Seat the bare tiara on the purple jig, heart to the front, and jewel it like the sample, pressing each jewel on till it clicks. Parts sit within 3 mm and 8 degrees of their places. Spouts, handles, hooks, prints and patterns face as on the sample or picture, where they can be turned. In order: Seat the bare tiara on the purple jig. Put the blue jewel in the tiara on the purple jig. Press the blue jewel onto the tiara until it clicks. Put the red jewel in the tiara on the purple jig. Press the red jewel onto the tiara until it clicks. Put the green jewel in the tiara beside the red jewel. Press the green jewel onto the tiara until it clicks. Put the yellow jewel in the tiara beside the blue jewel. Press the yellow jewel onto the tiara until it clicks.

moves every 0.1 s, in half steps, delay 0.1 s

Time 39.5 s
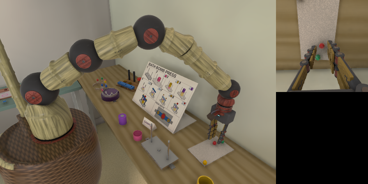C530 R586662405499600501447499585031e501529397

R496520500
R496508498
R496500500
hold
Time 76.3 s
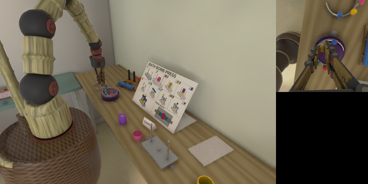C530 R421641534499600500567501575015e411496461

R503496494
hold
hold
hold
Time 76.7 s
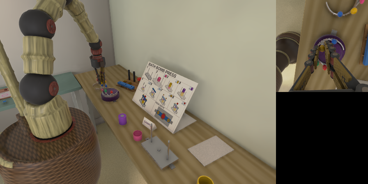C530 R422641534499600500567501575015e411496460

R500510498
R500524498
R500528498
R500522498
R500514498
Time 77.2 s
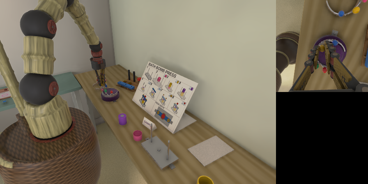C530 R422645534499600499567501575015e411498463

R500512496
hold
R500502496
R500498498
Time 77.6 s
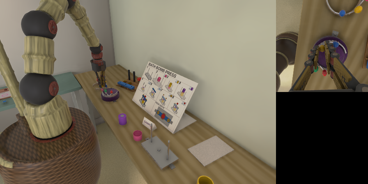C530 R422648534499600500567501575015e412500464

hold
Re501496514
hold
hold
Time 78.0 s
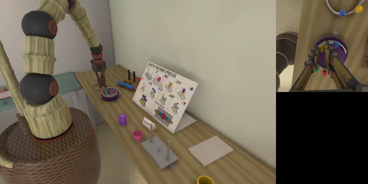C530 R422648534499600500567501575015e412500464

hold
R500496496502500500510
R500496496502500500507
hold
R500496498
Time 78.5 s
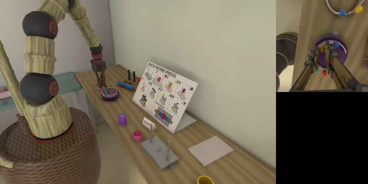C530 R422648534499600500567500575015e412499464

hold
hold
hold
hold
hold
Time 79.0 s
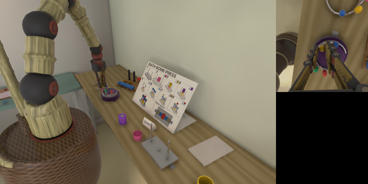C530 R422648534499600500567500575023e412499464

hold
R500488498
R500476498
R502470498500500500477
R504474498
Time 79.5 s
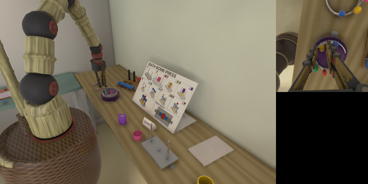C530 R422647534499600500567500575023e411498464

R504484500
R502494500
R502502498
R500502498
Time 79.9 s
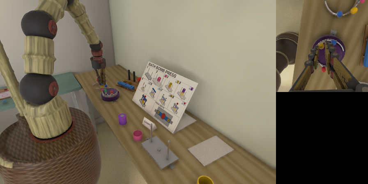C530 R422644535499600500567500575012e412497462

R500504498500500498500
R500508498
R500514496
R500514496
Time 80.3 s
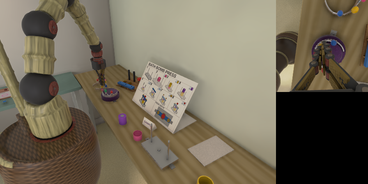C530 R423646535500600500567500575000e411498463

R499518494
R499524494
R499526494
R499530494
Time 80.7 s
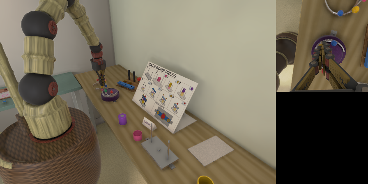C530 R423646534500600500567500575000e412499464

R499532494
hold
hold
R498504496500500502540
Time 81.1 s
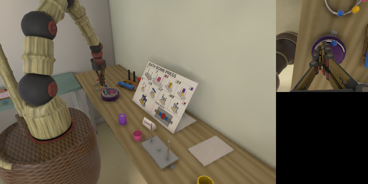C530 R423646534500600500567500575000e412500465

R500476496502500504540
R509448493513500513540
R523424484522500522540
R544420472527500528540
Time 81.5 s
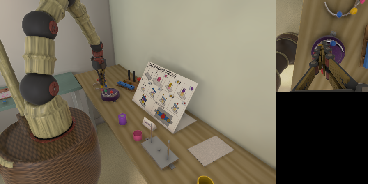C530 R423643535496600502566501575000e413496461

R558432469527500530540
R562448475525500528540
R555458481522500524540
R539468487516498517540
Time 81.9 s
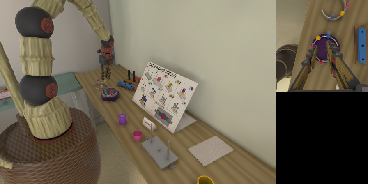C530 R435628530475594522567500575035e424488445

R525476488511498511540
R511486491505500506540
R503492494502500502540
R500498496500500500540
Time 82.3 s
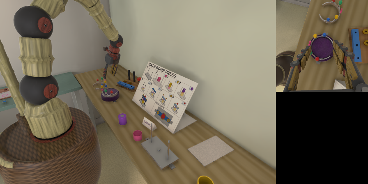C530 R439625528468591528566500575066e427487442

R500498498500500500540
R500498496500500500540
R500496496500500500539
hold
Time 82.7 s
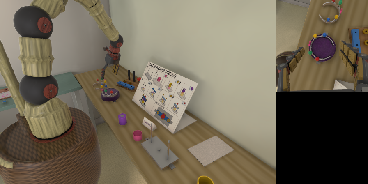C530 R439625528468591528566500575106e427487442

hold
hold
hold
hold
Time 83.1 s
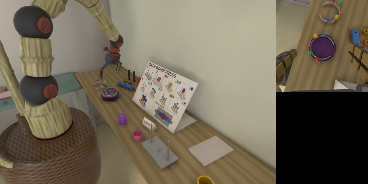C530 R439625528468591528566500575132e427487442

hold
hold
hold
hold
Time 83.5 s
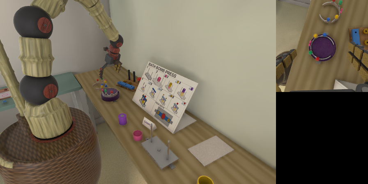C530 R439625528468591528566500575132e427487442

hold
hold
hold
hold
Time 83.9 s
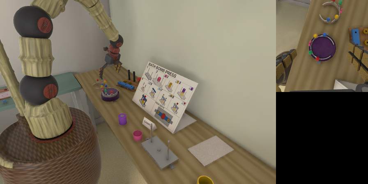C530 R439625528468591528566500575132e427487442

done
